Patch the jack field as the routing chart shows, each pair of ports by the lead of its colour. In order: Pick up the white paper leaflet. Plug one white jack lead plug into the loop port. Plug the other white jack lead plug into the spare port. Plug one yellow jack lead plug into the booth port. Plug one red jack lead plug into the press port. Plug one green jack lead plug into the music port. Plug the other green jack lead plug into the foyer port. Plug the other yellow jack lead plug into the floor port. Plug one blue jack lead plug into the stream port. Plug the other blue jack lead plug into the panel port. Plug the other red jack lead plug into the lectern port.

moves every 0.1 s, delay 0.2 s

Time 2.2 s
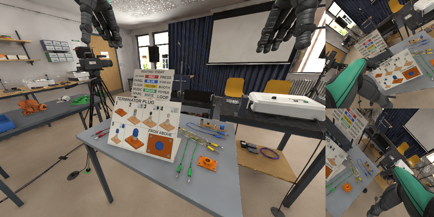C523 R562496322500600500524500597096t515488623i521606624m504606625r487607622l472604602e602503254 L463487339501600502475502403096t515512623i521394624m504394625r487393622l472396602e409506295 E514517

R501491502499500500500e500488500 L501490502e498487499
R501497502
L500500501
hold
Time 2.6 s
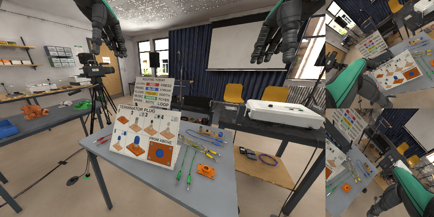C522 R563500326500600499524501597096t515488623i521606624m504606625r487607622l472604602e602506257 L465491343501600501475501403096t515512623i521394624m504394625r487393622l472396602e410509298 E514517

hold
hold
hold
hold
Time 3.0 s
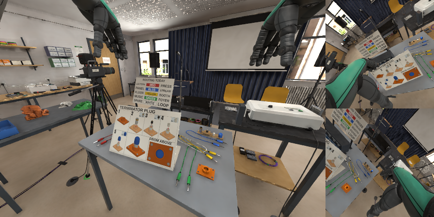C522 R563500326500600499524501597096t515488623i521606624m504606625r487607622l472604602e602506256 L464491343501600501476501403096t515512623i521394624m504394625r487393622l472396602e410509297 E514517

Li501500500r500511501l500502501
Li502500500m501500500r500542494l502524507
Li502500500m502500500r502563467l506554496
Lr503550448l507561468
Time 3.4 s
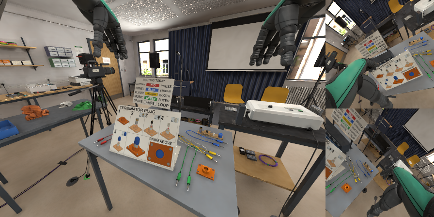C522 R563500326500600499524501597096t515488623i521606624m504606625r487607622l472604602e602506256 L464491343501600501476501403096t515512623i522395624m504394625r487411622l472403606e410509298 E514517

Ll505538455
Ll501510465
Ll500500486
Li500502501r500499495l500499494
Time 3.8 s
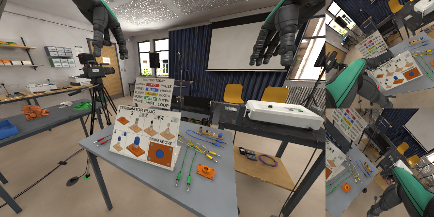C522 R563500326500600499524501597096t515488623i521606624m504606625r487607622l472604602e602506256 L464491343501600501476501403096t515512623i523394624m506394625r490461571l479462566e410509298 E514517

Rt500506501i500494501m500494500r500494500l500496502 L497505499501502501500t500494501i500509501m500506500
Rt500511501i500489501m500488500r500488500l500491504 L491515498502504502500t500489501i500514501m500512500e483511494
Rt500512501i500488501m500488500r500488500 L483528497504509504500t500488501i501512500m500512500e471522490
Rt500513500i500488500m500488500r500488500 L476537497507515507500t500487500i501510500m500512500e463530485
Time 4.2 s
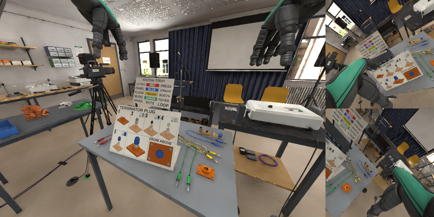C522 R563500326500600499524501597090t515494624i521599626m504600625r488600622l472600605e602506256 L463493342499600503473502404089t515506624i523404626m506400625r490460566l479461560e407511297 E514517

Rt500512500i500489500m500488500r500488500l501495503 L471545496511523509500t500488500i500511500m500512500e455539475
Rt500512500i500489500m500488500r500488500l501490503 L467551494515528510500t500487500i500511500m500512500
Rt500512500i500489500m500488500r500488500l500485503 L465556493516529509500t500487500i500511500m500512500
Rt500511500i500489500m500488500r500488500l500485501 L464556493515527507500t500489500i500512500m500512500
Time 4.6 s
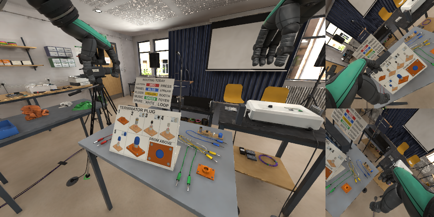C522 R563499326500600499524501597060t515509624i521584626m504584625r488584622l473591608e602506256 L452511342490598519446511416059t515491624i524418626m506416625r490460566l479461560e389526287 E514517

Rt500510500i500493500m500490500r500493500l500488500 L464556494511520505500t500490500i500506500m500511500
Rt500502500i500494500m500495500r500495500l500497500 L464556495506511502500t500497500i500505500m500505500
Rt500502500i500496500m500497500r500497500l500497500 L465555497t500497500m500504500
Rt500502499i500497499l500498500 L466554497t500501500i500501500m500501500e492513442
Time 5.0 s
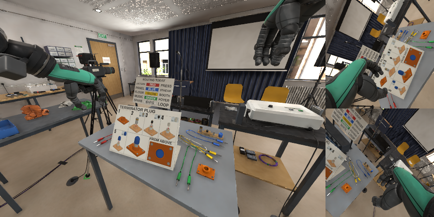C522 R563499326500600499524501597036t515521624i521573626m504572625r488573622l472575609e602506257 L438533341490592538424518437035t515479624i524428626m506429625r490460566l479461560e374539259 E514517

Rt501514497i500492498m500495499 L468552497500500499500t500491499i499505499m500505499r500500499l500499499e498511452
Rt500501500i500499500m500499500 L470547497t500498500i500501500m501501500r499500500l501500500e501510461
Rt501508498i500496499m500498499 L474541498t500493499i500504499m500503499r500500499l501500500
Rt499495501i500504501m500502500 L478534498t500502500i500498500m500498500r500500501
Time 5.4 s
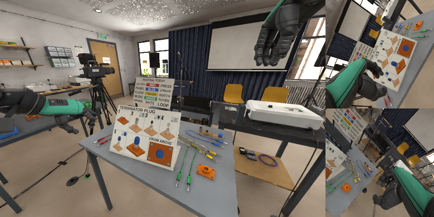C522 R563499326500600499524501597024t516528623i521566624m504568625r488571622l472573609e602506256 L424555340491592538424519438026t515474624i523433625m506432625r490460566l479461559e373544239 E514517

L483527499
L486521499
Rt500498501 L491513499
hold
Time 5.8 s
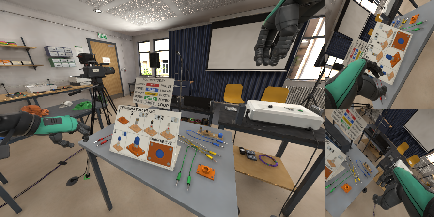C522 R563499326500600499524501597031t515524624i521570625m504570625r488571622l472573609e602506256 L417567339491592538424519438030t515475624i523431625m506431625r490460567l479461560e373545231 E514517

hold
Lr500500499
hold
L500500500
hold
B501503499
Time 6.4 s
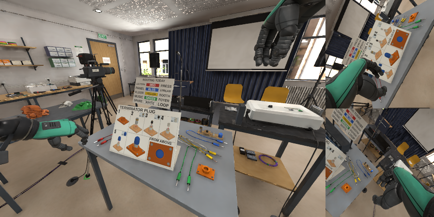C522 R563499326500600499524501597032t515524625i521570625m504570625r488571622l472573609e602506256 L416568339491592538424518438030t515476624i523431625m506431625r490460566l479461559e374545230 E514517

B503511496
B507523491
B511534486
B515545482
B517553479
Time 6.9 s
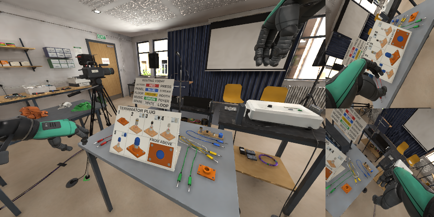C522 R563499326500600499524501597032t515524625i521570625m504570625r488571622l472573609e599506258 L415567340491592538424518438030t515476624i523431625m506431625r490460566l479461559e370545233 E514517

B520560476
B521564475
B522566474
B522566474
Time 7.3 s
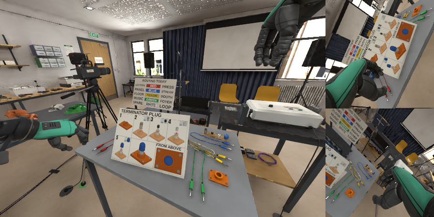C522 R563499326500600499524501597032t515524625i521570625m504570625r488571622l472573609e600506258 L416568339491592538424518438030t515476624i523431625m506431625r490460566l479461559e371545233 E514517

B522564474
B520560476
B517553479
B514544483
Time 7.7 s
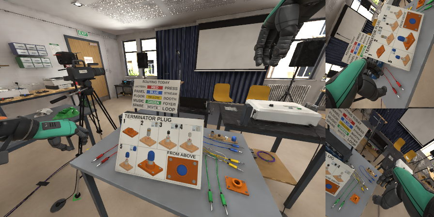C522 R563499326501600499524501597032t515524625i521570625m504570625r488571622l472573609e601506257 L416568339491592538424519438030t515476624i523431625m506431625r490460566l479461559e372545233 E514517

B511534487
B507522491
B503511495
hold
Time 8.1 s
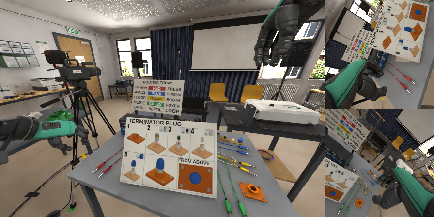C522 R563499326501600499524501597032t515524625i521570625m504570625r488571622l472573609e603506256 L416569339492592538424519438030t515476624i523431625m506431625r490460566l479461559e374545230 E514517

hold
hold
hold
hold
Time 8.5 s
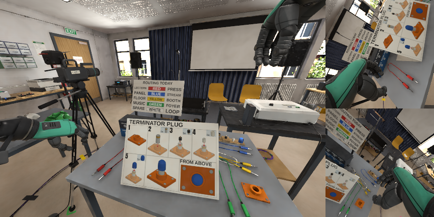C522 R563499326500600499524501597032t515524625i521570625m504570625r488571622l472573609e602506257 L416568339491592538424518438030t515476624i523431625m506431625r490460566l479461559e373545231 E514517

R491506506e498498501
R484512511499499500500e494496503
R475519518498498501500e489497510
R469524523497498501500
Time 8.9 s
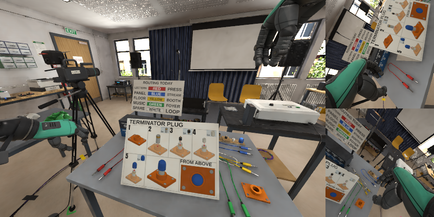C522 R561501328500600499524501597032t515524625i521570625m504570625r488571622l472573609e601505257 L416568339491592538424518438030t515476624i523431625m506431625r490460566l479461559e374545230 E514517

R462530529496497501500
R457534531495495501500
R455535533494495501500
R456535532494495501500
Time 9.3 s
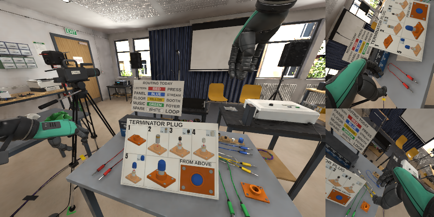C522 R548511337499600494520506598032t515524625i521570625m504570625r488571622l472573609e593507266 L416568339491592538424518438030t515476624i523431625m506431625r490460566l479461559e374545230 E514517

R456535532494494501500
R456535532494494502500
R456535532494495501500
R458535532494495501500
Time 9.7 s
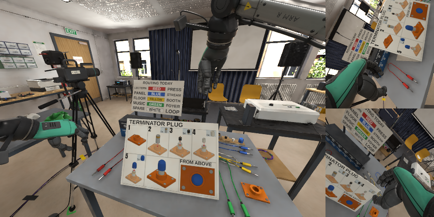C522 R530526350499599484512516598032t515524625i521570625m504570625r488571622l472573609e578510277 L416568339491592538424518438030t515476624i523431625m506431625r490460566l479461559e374545230 E514517

R461532528496496501500
R467530524497497500500e453508509
R473527520498498500500e458507504
R479524516e465510504
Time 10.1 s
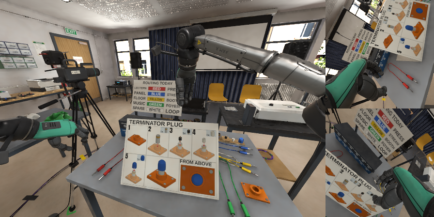C522 R513539361499597476506524597032t515524625i521570625m504570625r488571622l472573609e557515284 L416568339491592538424518438030t515476624i523431625m506431625r490460566l479461559e374545230 E514517

R487521510
R495518505
R499510502
hold
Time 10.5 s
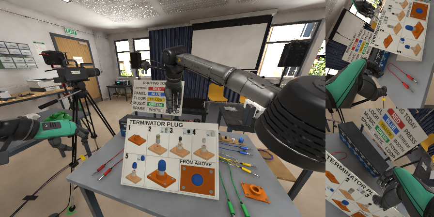C522 R506549367499597474504526596032t515524625i521570625m504570625r488571622l472573609e549519285 L416568339491592538424518438030t515476624i523431625m506431625r490460566l479461559e374545230 E514517

R500500500500499500500
hold
hold
hold
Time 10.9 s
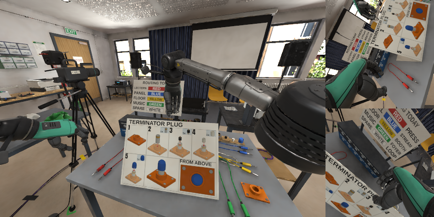C522 R506551367499597474504526597032t515524625i521570625m504570625r488571622l472573609e548519286 L416568339491592538424518438030t515476624i523431625m506431625r490460566l479461559e374545230 E514517

R501509497
R501519494
R502526492
R502526492500501501500
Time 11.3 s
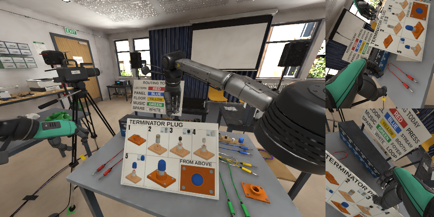C522 R506553366500597474503526597032t515524625i521570625m504570625r488571622l472573609e553521286 L416568339491592538424518438030t515476624i523431625m506431625r490460566l479461559e374545230 E514517

R501522493
R500516495
R500508497
hold
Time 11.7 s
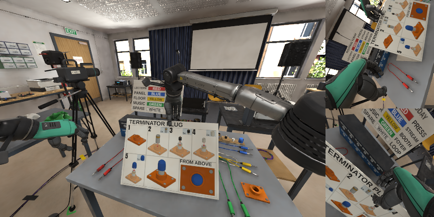C522 R506563363498597474504526597032t515524625i521570625m504570625r488571622l472573609e560524287 L416568339491592538424518438030t515476624i523431625m506431625r490460566l479461559e373545230 E514517

hold
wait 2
R500500500t500503500i500497500m500498500r500497500l500497500
Rt500506500i500495500m500496500r500495500l500495500
Ri500495500r500495500l500495500
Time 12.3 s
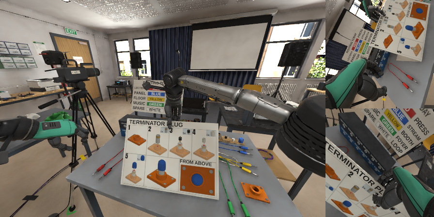C522 R506565363498597474504526597031t515524625i521570625m504570625r488570622l472573609e561524287 L416568339491592538424518438030t515476624i523431625m506431625r490460566l479461559e374545230 E514517

R500500499t500505500i500495500m500496500r500495500l500495500
Rt500504500i500495500m500496500r500495500l500494500
R500500500t500504500i500495500m500496501r500495500l500494500
Rt500505500i500495500m500496500r500495500l500494500
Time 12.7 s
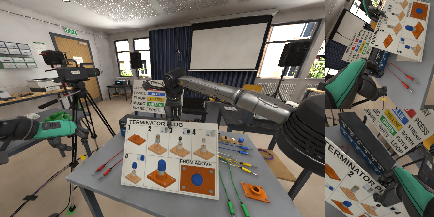C522 R506565363498597474504526597018t515531625i521563626m504564625r488564622l472566609e561524287 L416568339491592538424518438030t515476624i523431625m506431625r490460566l479461559e374545230 E514517

R500500500t500505500i500494500m500495500r500495500l500494500
Rt500505500i500494500m500495500r500494500l500494500
Rt500505500i500494500m500495500r500494500l501494500
Rt500505500i500494500m500495500r500494500l501495500
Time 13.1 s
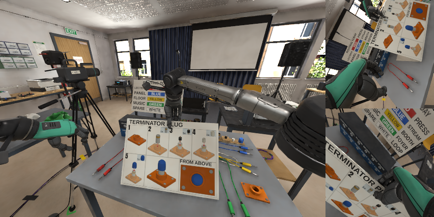C522 R506565363498597474504526597006t515536625i521556626m504559625r488557622l472558610e561524287 L416568339491592538424518438030t515476624i523431625m506431625r490460566l479461559e374545230 E514517

R500500500t500500499m500495500
R500501500t500499499i500498499m500495500
Rt501516494i499489496m500498498r500495500l500496500
Rt503532487i498484493m500496496
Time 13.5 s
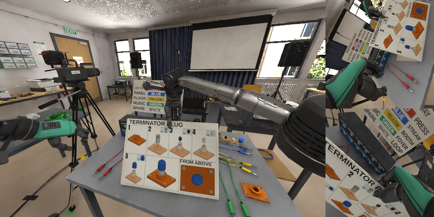C522 R506565363498597474504526597002t515536625i521553626m504553626r488551622l473553610e561525287 L416568339491592538424518438030t515476624i523431625m506431625r490460566l479461559e374545230 E514517

Rt505543478i498480490m501494495
Rt505541479r501495497
Rl501498499
Rt505537480m500493497r502493496l501497498
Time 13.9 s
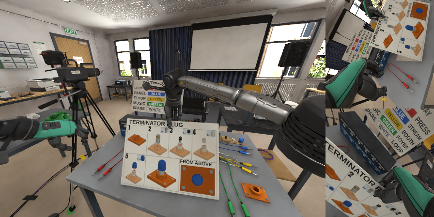C522 R506565363498596473504527596000t515539624i520552626m505552623r487550623l472551610e560525287 L416568339491592538424518438030t515476624i523431625m506431625r490460566l479461559e374545230 E514517

hold
hold
R499496493503500500500
R498491484505500500500
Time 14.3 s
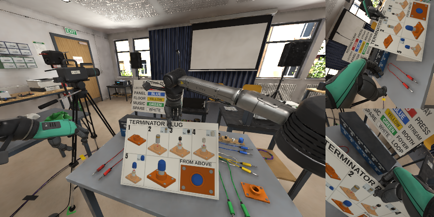C522 R506565363498596474503526596000t516540624i521552626m505551624r488550622l472551609e561525287 L416568339491592538424518438030t515476624i523431625m506431625r490460566l479461559e374545230 E514517

R498485474507499501500
R497481467509498502500
R496474461510498502500
R496467459509497502500
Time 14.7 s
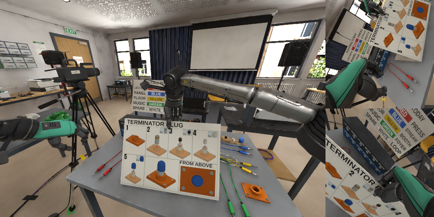C522 R505561354497598482501518598000t516540624i521553626m505551624r488549622l473549609e572521284 L416568339491592538424518438030t515476624i523431625m506431625r490460566l479461559e374545230 E514517

R497456466507498502500t503535481i498477489m500493496r500496498
R498450476504499501500
R503453483499502500500
R509464486493505500500
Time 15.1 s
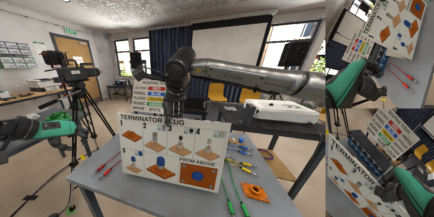C522 R504545341495600493498507600000t517541624i521553626m505551623r488547621l473548608e580514278 L416568339491592538424518438030t515476624i523431625m506431625r490460566l479461559e373545230 E514517

R515479486490510501500
R520490486489514501500
R521496486489517501500
R520497486490518502500t501535480i498476488r501496498
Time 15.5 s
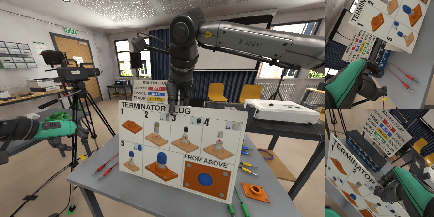C522 R509536335493598483511518598000t517541624i521553626m505551623r487547621l473548608e580509276 L416568339491592538424518438030t515476624i523431625m506431625r490460566l479461559e374545230 E514517

R519498486492518502500
R518499487493519502500e510495492
R517499488494519502500e509489488
R516499488495520502500e509488487
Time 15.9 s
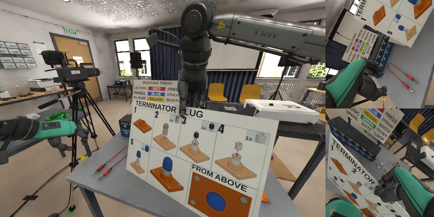C522 R516535329484595475534529589000t517541624i521553626m505551623r487547621l473548608e583508274 L416568339491592538424518438030t515476624i523431625m506431625r490460566l479461559e374545230 E514517

R516498488497520502500e509489487
R515498488498520501500e508486485
R515499488499520500500e507486485
R514498488499520500500e506486485
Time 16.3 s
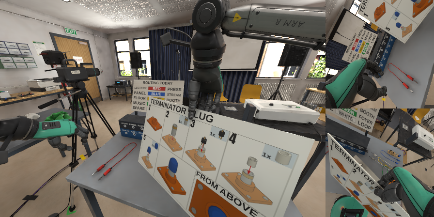C522 R522535324475594476557534575000t517541624i521553626m505551623r487547621l473548608e587503268 L416568339491592538424518438030t515476624i523431625m506431625r490460566l479461559e374545230 E514517

R513498489499520500500e505486484
R513499489499520500500e504489486
R513499490500520500500e504490487
R512499490500520500500t500535481m500493496r501497499e502488485
